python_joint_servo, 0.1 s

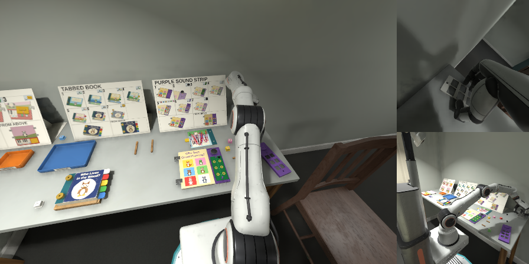R joints 16 57 46 -59 76 57, 798 -333 5, 0 0 -100, 14 -99 0, 33, tips 22 29 160, 22 104 162, 9 62 105, -14 57 94, -30 55 85. Torso joints 370. Base. Camera 23 140 639, 70 -13 -70, -19 -98 0
arm.servo_j([0.285, 0.989, 0.811, -1.027, 1.334, 0.993])
arm.gripper.move(0.033)
arm.move_thumb(0.022, 0.029, 0.160)
arm.move_index(0.022, 0.104, 0.162)
arm.move_middle(0.009, 0.062, 0.105)
arm.move_ring(-0.014, 0.057, 0.094)
arm.move_little(-0.030, 0.055, 0.085)
torso.move(0.370)
base.move(0.000, 0.000, 0.000)

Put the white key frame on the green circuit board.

arm.servo_j([0.285, 0.999, 0.814, -1.026, 1.324, 1.005])
arm.move_ring(-0.014, 0.058, 0.093)
arm.move_little(-0.030, 0.056, 0.084)
